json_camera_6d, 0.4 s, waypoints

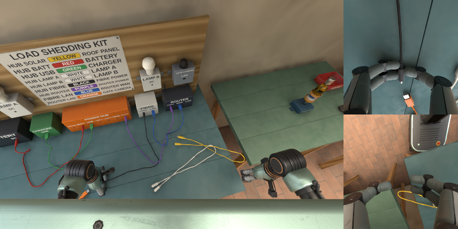R 342 264 704, 0 52 85, -100 0 0, 36, tips 0 -27 130, 12 26 131, -12 26 131. L -307 308 770, 0 52 86, 32 81 -49, 8, tips 0 14 129, 12 -10 130, -12 -11 130. Base. Head 0 58. Camera 817, 0 -52 -85
{"right": {"position": [0.342, 0.264, 0.704], "rotation": [-0.002, 0.854, -0.520, -1.000, -0.001, 0.002], "gripper": 0.036, "thumb": [0.000, -0.027, 0.130], "index": [0.012, 0.026, 0.131], "middle": [-0.012, 0.026, 0.131]}, "left": {"position": [-0.307, 0.308, 0.770], "rotation": [0.947, -0.275, 0.165, 0.321, 0.811, -0.489], "gripper": 0.008, "thumb": [0.000, 0.014, 0.129], "index": [0.012, -0.010, 0.130], "middle": [-0.012, -0.011, 0.130]}, "base": [0.000, 0.000, 0.000], "head": [0.001, 1.020]}

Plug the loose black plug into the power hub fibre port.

{"right": {"position": [0.342, 0.264, 0.704], "rotation": [-0.001, 0.854, -0.521, -1.000, 0.000, 0.003], "gripper": 0.036, "thumb": [0.000, -0.028, 0.131], "index": [0.012, 0.027, 0.131], "middle": [-0.012, 0.026, 0.131]}, "left": {"position": [-0.308, 0.309, 0.768], "rotation": [0.947, -0.275, 0.166, 0.321, 0.809, -0.493], "gripper": 0.000, "thumb": [0.000, -0.005, 0.116], "index": [0.012, 0.006, 0.121], "middle": [-0.012, 0.005, 0.121]}, "base": [0.000, 0.000, 0.000], "head": [-0.001, 1.018]}
